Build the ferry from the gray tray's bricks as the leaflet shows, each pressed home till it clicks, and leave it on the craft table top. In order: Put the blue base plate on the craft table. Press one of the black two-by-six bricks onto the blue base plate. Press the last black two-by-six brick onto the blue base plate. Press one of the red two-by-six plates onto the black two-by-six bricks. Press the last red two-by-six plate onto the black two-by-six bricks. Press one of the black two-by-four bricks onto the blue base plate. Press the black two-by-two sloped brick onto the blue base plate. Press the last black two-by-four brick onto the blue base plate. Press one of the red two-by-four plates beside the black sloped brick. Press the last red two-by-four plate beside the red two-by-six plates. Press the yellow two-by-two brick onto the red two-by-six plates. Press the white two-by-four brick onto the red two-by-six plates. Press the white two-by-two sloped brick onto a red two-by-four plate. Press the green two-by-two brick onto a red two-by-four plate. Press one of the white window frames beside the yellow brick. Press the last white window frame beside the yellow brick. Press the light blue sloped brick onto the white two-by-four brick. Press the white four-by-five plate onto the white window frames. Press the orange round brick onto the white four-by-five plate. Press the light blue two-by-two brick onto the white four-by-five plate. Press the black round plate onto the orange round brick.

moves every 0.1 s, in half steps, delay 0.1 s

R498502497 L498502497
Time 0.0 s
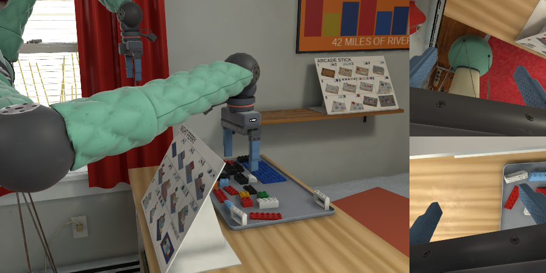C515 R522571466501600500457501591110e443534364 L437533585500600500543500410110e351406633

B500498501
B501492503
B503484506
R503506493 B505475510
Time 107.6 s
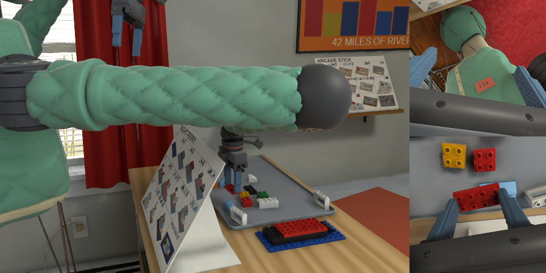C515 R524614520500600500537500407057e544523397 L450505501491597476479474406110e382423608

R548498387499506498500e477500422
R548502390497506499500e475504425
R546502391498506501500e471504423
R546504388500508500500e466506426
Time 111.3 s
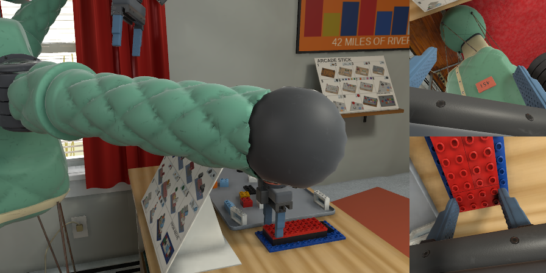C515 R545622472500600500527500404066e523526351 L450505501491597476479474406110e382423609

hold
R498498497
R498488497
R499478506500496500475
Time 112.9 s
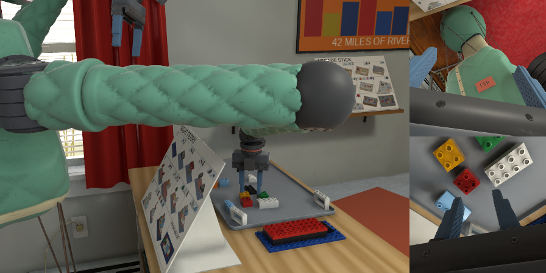C515 R535616527500600500599500485042e545521403 L450505501491597476479474406110e382423609

R485528565500458500500
R491526537502474499500
R497514514
hold
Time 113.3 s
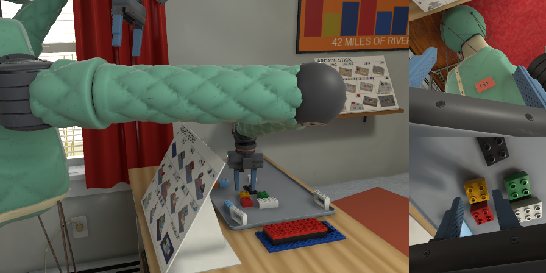C515 R533621537500600499600500507042e547523415 L450505501491597476479474406110e383423608

hold
hold
R501518497
R501532497
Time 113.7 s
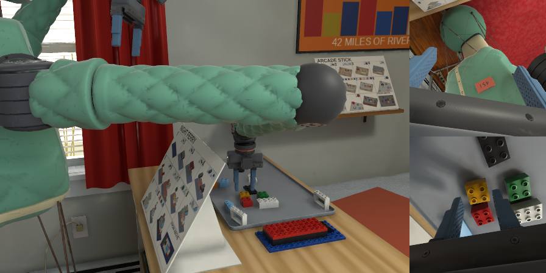C515 R533621537500600500600500507042e547524415 L450505501491597476479474406110e382423609

R501532497
R501522497
R499514496
R499508496
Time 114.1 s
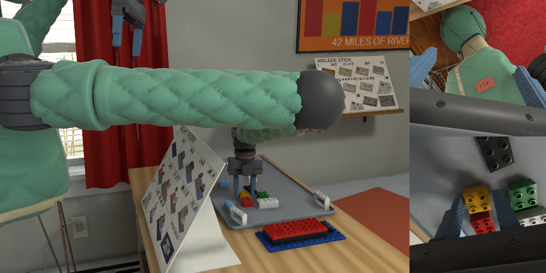C515 R533627537500600500600500507042e547526416 L450505501491597476479474406110e382423609

hold
R501502497500498500460
hold
R499502498500500500500
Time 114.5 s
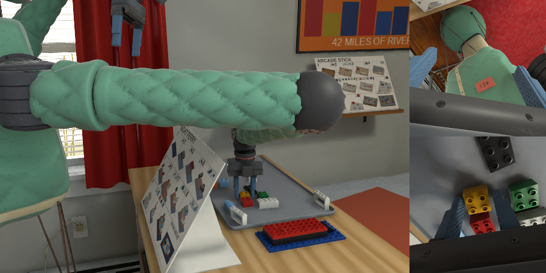C515 R533627537500600500600500507033e547527416 L450505501491597476479474406110e382423609

hold
hold
R499494496
R499482496
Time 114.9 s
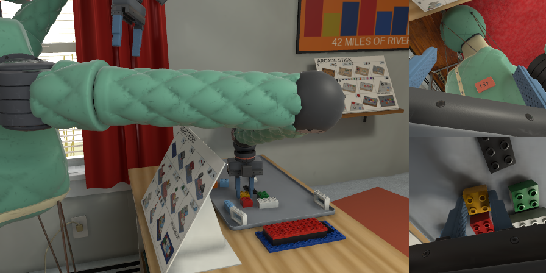C515 R532627537500600500600500507031e547526416 L450505501491597476479474406110e382423609

R501468497
R501462494e503484527
R507462481500498500500
R514466462500496500500
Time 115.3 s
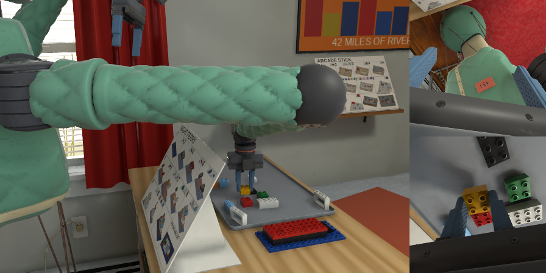C515 R533619535500600500600500508031e547522413 L450505501491597476479474406110e382423609

R526474433500494500500
R535482410500492500500
R537488399500492500500e487496437
R539490398500492500500e484494436
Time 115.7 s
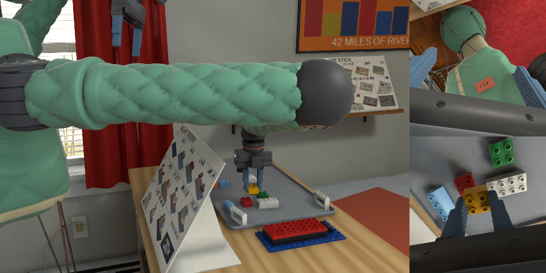C515 R540614519500600500599500513031e543520394 L450505501491597476479474406110e382423608

R538492401498492501500e483502442
R539498398498490501500e481506441
R539502398498490501500e479506442
R538504401500492500500e479502449
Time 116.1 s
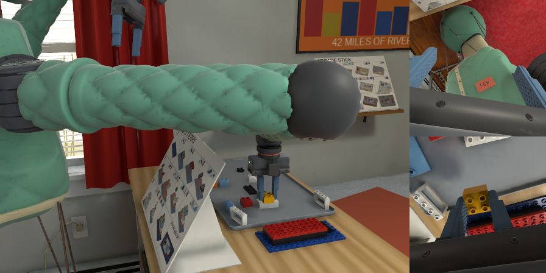C515 R548613498500600500598500520031e536520374 L450505501491597476479474406110e382423609

R538508401500492500500
R537512404500492500500
R528520422500494500500
R518522447500496500500
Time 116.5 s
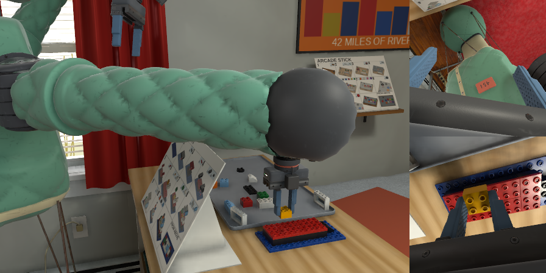C515 R555615479500600500597500525031e528522357 L450505501491597476479474406110e382423609

R509516473
R503508491499498498500
R501502497
R501500497500500500500
